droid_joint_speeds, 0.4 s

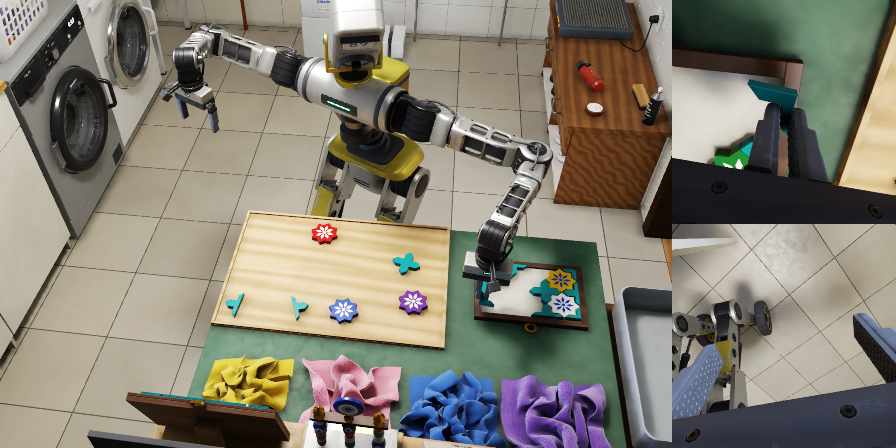R joints 126 94 -101 127 -76 111 -144, 280 -380 194, 0 0 -100, 0 -100 0, 110. L joints 115 104 -114 99 84 -91 17, 290 552 62, 0 0 -100, 35 -94 0, 9. Torso joints 364. Base. Camera 1325 901 1413, -55 -42 -72, -58 81 -3

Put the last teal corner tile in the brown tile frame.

[0.00, 0.00, 0.00, 0.00, 0.00, 0.00, 0.00, 0.00, -0.04, 0.05, -0.02, -0.02, -0.01, 0.07, 0.20, 1.00, 0.000, 0.000, 0.000, 0.000]
